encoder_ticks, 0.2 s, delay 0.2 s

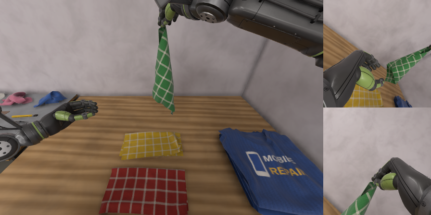R joints 125 27 -91 87 53 -43 63, 610 0 1281, 70 32 -64, 58 26 77, 0, tips 13 43 124, 22 48 125, 4 50 126, -13 47 121, -28 49 109. L joints -5 62 15 123 100 -28 60, 456 247 1033, 26 -96 -6, -97 -26 -1, 34, tips 15 -22 124, 21 -71 126, 4 -71 125, -13 -72 122, -28 -74 109. Torso joints 310. Base. Head 0 36. Camera 109 2 1295, 81 0 -59, 0 -100 0
3469,2359,1013,3034,2653,1562,2768,0,13,43,124,22,48,125,4,50,126,-13,47,121,-28,49,109,1994,2753,2223,3450,3189,1727,2734,34,15,-22,124,21,-71,126,4,-71,125,-13,-72,122,-28,-74,109,310,0,0,2048,2048,2458

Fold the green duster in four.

3449,2390,1010,2971,2931,1737,2471,0,17,58,119,20,41,122,4,46,124,-13,47,121,-28,50,109,1993,2752,2223,3450,3190,1727,2732,34,15,-22,125,21,-72,125,4,-72,125,-12,-72,121,-27,-74,109,311,0,0,2048,2048,2459
